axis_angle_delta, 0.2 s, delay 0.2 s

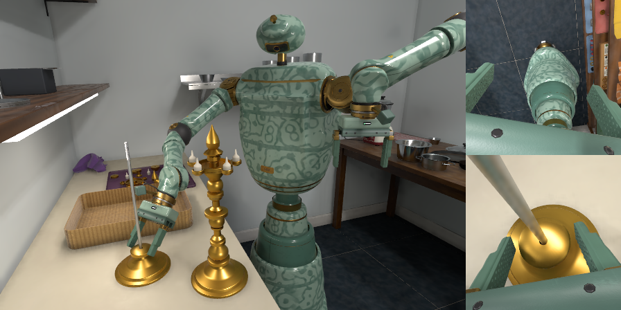R 667 -54 66, 69 12 -71, 17 -98 0, 70. L 257 365 284, -1 -1 -100, 57 -82 0, 110. Base. Camera 1003 593 523, -71 -64 -28, -66 75 -3

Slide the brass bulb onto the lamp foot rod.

right position: -5.6 -2.6 2.8; rotation: 0.01 -0.08 -1.00 1.0
left position: 0.0 0.0 0.0
base: 0.0 0.0 0.0
